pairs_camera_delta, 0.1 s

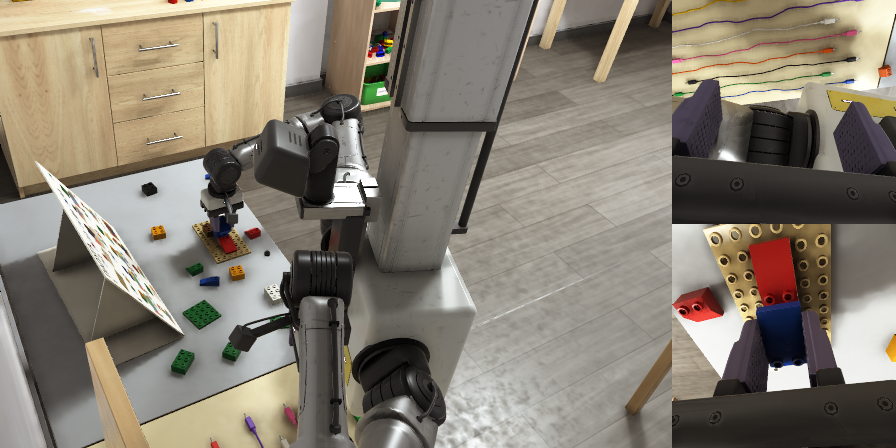R -293 -5 1686, -11 76 64, -84 27 -47, 30. L -39 202 930, -12 77 63, -20 -64 74, 94. Base. Camera 1182, 11 -76 -64

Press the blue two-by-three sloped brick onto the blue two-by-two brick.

R: position x=+0 y=+7 z=+6 rotation rx=-0.1 ry=-0.1 rz=+0.0 grip=-30 | L: position x=+0 y=+0 z=+0 | base forward=+0 left=+0 turn_left=+0.0
